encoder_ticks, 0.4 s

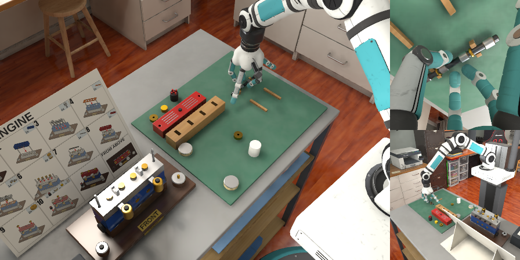R joints 16 52 84 0 44 -22, 648 -167 35, -1 0 -100, 99 12 -1, 21, tips 0 -19 147, 108 -35 134, 11 15 146, -11 15 146, -113 -37 130. Torso joints 757. Base. Camera 43 588 951, 47 -41 -78, -65 -76 1
2228,2637,3007,2045,2549,1794,21,0,-19,147,108,-35,134,11,15,146,-11,15,146,-113,-37,130,757,0,0,2048

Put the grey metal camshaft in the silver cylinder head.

2229,2647,3005,2046,2540,1794,21,0,-19,146,111,-37,131,11,15,146,-11,15,146,-113,-36,130,757,0,0,2048
